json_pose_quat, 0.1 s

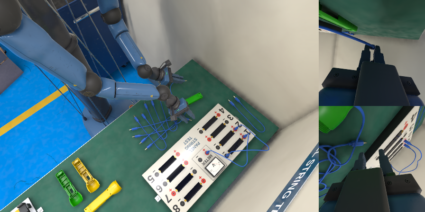R 584 -13 55, 69 1 -73, 59 57 57, 34. L 462 179 74, 76 42 -49, -49 87 -1, 12. Base. Camera 601 -433 1011, -18 40 -90, 92 40 -1
{"right": {"position": [0.584, -0.013, 0.055], "rotation": [0.325, 0.428, 0.825, 0.174], "gripper": 0.034}, "left": {"position": [0.462, 0.179, 0.074], "rotation": [0.491, -0.222, 0.833, 0.122], "gripper": 0.012}, "base": [0.000, 0.000, 0.000]}

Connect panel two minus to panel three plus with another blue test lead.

{"right": {"position": [0.579, -0.014, 0.049], "rotation": [0.379, 0.252, 0.886, 0.088]}, "left": {"position": [0.457, 0.174, 0.076], "rotation": [0.494, -0.198, 0.839, 0.113], "gripper": 0.000}}
